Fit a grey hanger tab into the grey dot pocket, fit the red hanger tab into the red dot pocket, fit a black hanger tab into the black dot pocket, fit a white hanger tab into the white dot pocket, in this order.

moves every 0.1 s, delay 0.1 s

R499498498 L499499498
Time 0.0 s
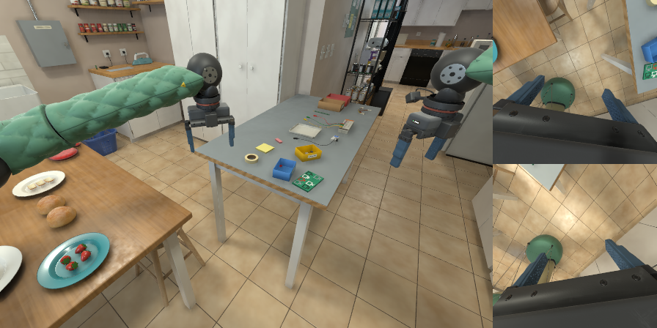C534 R609575366500600500595500531110e675489262 L474580392500600500595500531110e371554325

R498501504500498500500
R497505513500496500500
R495511526499493499500
R492516538499489499500
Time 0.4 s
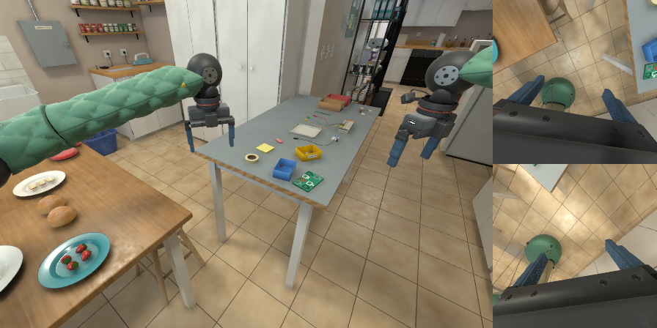C534 R608577370500600500594500535110e675491265 L474580392500600500595500531110e371554326

R493514533499490500500e507535549 L499499500
R497506515500495500500e509535528 L499498499
R499498501e512535513
Re512537511 L499496495
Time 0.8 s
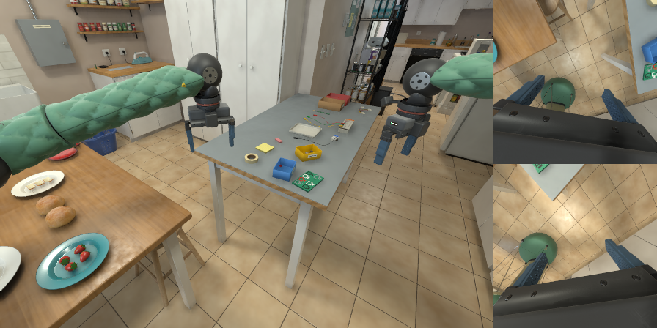C534 R606582380501600498590500545110e678502279 L474580392500600500595500531110e371554324

Re511538513
Re510538513
Re509537512
Re507537513
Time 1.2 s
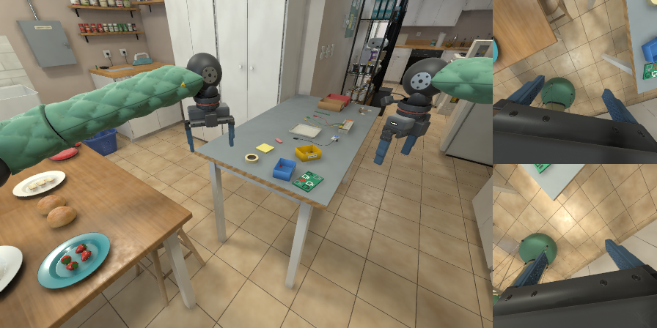C534 R606582381501600498590500545110e683515281 L474580392500600500595500531110e370554325

Re506537513
Re505536513
Re504532512
Re503530512
